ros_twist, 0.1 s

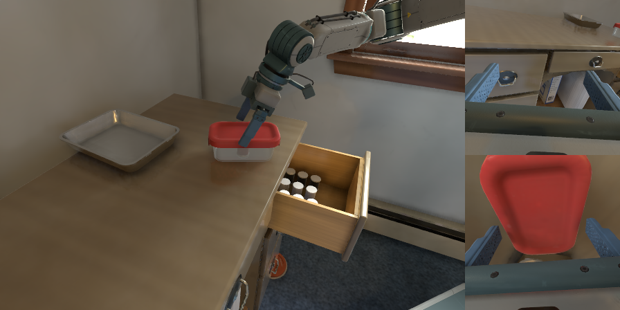R 498 -551 838, 39 -14 -91, 33 95 -1, 110. L 745 184 803, 34 -94 -7, -93 -35 11, 110. Camera 721 -43 1155, -29 -76 -58, -94 35 2

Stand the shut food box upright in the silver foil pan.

right_twist: {linear: {x: 0.007, y: -0.001, z: -0.048}, angular: {x: 0.00, y: 0.00, z: 0.00}}
right_gripper: {position: 0.110}
left_twist: {linear: {x: 0.000, y: 0.000, z: 0.000}, angular: {x: 0.00, y: 0.00, z: 0.00}}
left_gripper: {position: 0.110}
